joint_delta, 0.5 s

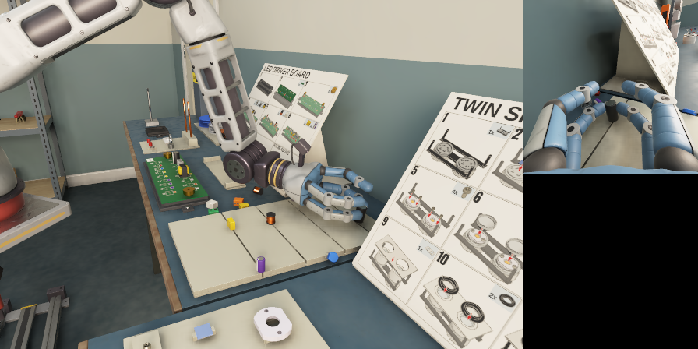R joints 54 56 108 -131 72 -93, 552 -663 60, -19 -97 -13, -96 21 -16, 31, tips 19 -24 146, 18 24 147, -18 15 147, -18 -15 147. Torso joints 361. Base. Camera -45 -692 339, 87 32 -37, 35 -94 0

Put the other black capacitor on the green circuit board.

R499506495500501501499t500500500i500500500m500490497r500511495
